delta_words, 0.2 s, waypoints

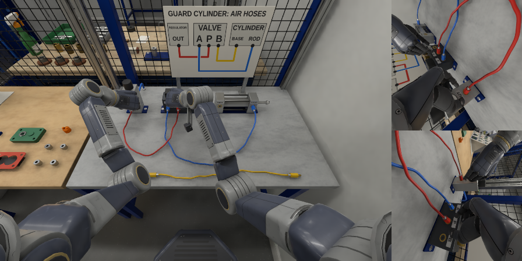R -73 498 537, 13 75 64, -98 0 20, 18, tips 15 24 124, 15 70 125, 6 43 74, -10 41 65, -21 40 58. L -295 500 537, -32 66 68, -94 -31 -14, 17, tips 15 -24 124, 16 -70 126, 6 -43 74, -10 -40 65, -21 -40 59. Base. Head 0 52. Camera 595, 0 79 62, 100 0 0

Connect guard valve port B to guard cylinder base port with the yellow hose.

R right 36 up 4 near 27 cw 8 close 1t500500500i500499500m500500500r500499501l500499501 L right 14 up 5 near 26 tipaway 1 ccw 9 tipright 1 open 1t500500500i500500500m500500500r500500500l500501501 B500500500 E500500
